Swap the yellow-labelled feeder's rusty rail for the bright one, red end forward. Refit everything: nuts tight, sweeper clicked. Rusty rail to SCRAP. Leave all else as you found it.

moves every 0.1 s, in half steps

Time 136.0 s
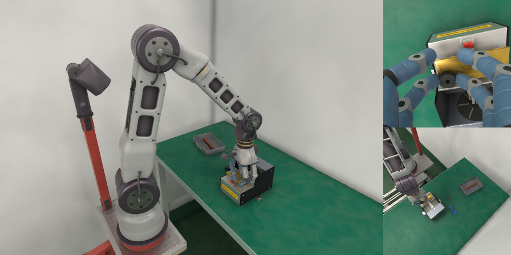C528 R543651434500600500469500595024t519480647i518520647m482517648r482484648e476526410

R496500517500602500500
R499500516500604500500
R502500515502604501500m500496498r500504498
R504500517502604501500m500493497r500505497
R509502515500604500500m500491496r500507496
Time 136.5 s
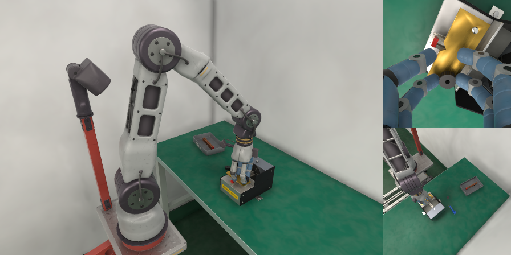C528 R544651438500600500548500587024t519480647i518520647m482518647r482482647e477526411

R510502511500598500500m500488495r500510495
R507500504500564500500m500486495r500513495
R503498502500526500500m500485494r500515495
hold
R500500500
R500500500500504500500m500497500r500503500
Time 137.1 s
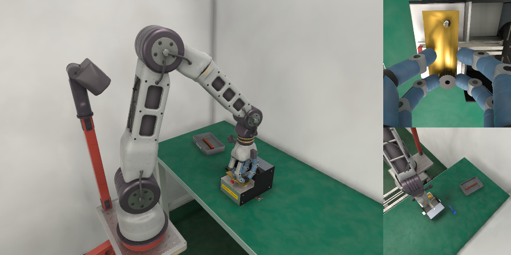C528 R545651439500600500583500556024t519480647i518520647m482517647r482483647e478526412

R503500502500524500500m500495500r500505500
R505500503500542500500m500492499r500508500
R504500500500534500500m500489498r500511498
Rm500486496r500514497
R500502500m500483494r500515494
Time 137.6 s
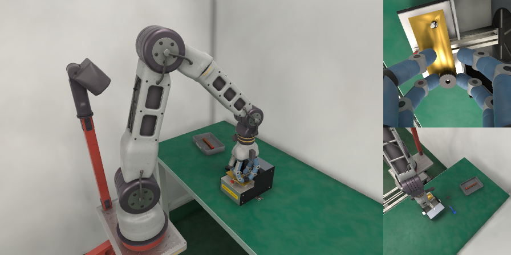C528 R546651440500600500593500538024t519480647i518520647m482518648r482483648e479527413

hold
Rm500497499r500502499
Rm500499500r500501500
Rm500501500r500500501
Rt500499500i500501500r500500501
Rt500498500i500502500m500501500r500499500
Rr500498500
Rt500496500i500504500m500503500r500496500
Rt500496500i500504500m500505499r500493499
R500498500t500498500i500503500r500491499
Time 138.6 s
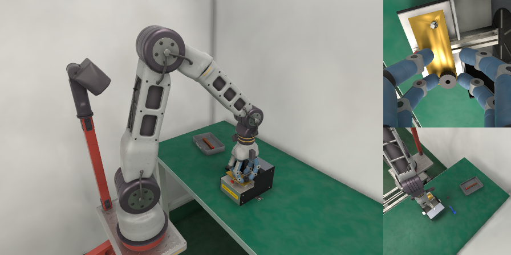C528 R546651440500600499593500538031t519476647i518523647m482522648r482480648e479527413

R500480500t500501500i500501500m500502498r500492498
R498458506501494498500i500499500r500498499
R491450530501474498500m500499499r500502500
R482456558500454500500r500503500
R479472574499440502500
